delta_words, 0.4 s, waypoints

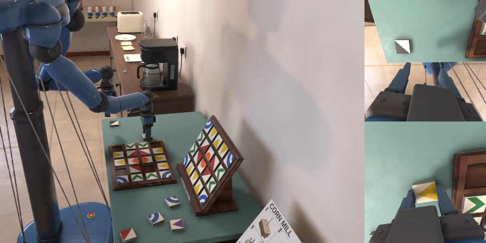R -153 1039 1708, 0 100 0, 31 0 -95, 50. L -363 928 1752, -1 100 0, 3 0 -100, 66. Base. Camera 1059, 2 49 87, 100 -4 0

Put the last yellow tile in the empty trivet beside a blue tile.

R up 17 near 1 cw 1 close 10 L right 0 B500500500
